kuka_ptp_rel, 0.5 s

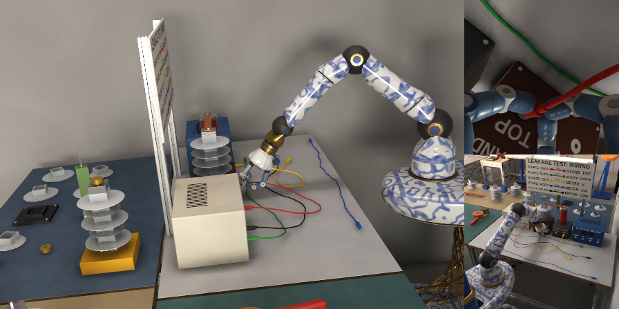R joints 11 42 16 95 -27 9 -89, 702 22 45, 58 8 -81, -32 94 -13, 6, tips 0 -15 134, 7 6 131, -4 8 130. Torso joints 468. Base. Camera 456 1716 787, 15 -93 -34, -99 -13 -9

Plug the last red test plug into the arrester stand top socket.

PTP_REL {A1 0.37, A2 0.82, A3 0.94, A4 -1.52, A5 0.18, A6 2.49, A7 -0.48}
GRIP(0.0)
